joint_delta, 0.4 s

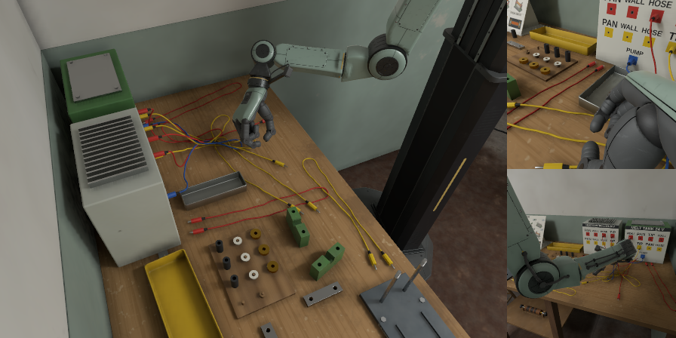R joints 20 6 86 47 -89 -41, 505 39 67, -28 45 -85, 85 53 0, 6, tips 22 39 129, 24 74 131, 8 53 90, -14 49 80. Torso joints 808. Base. Camera 647 813 827, -10 -66 -74, -99 15 -1

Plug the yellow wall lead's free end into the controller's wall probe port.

R506506466494448416500t500499500i501500500m500500499r500500500 B500500500
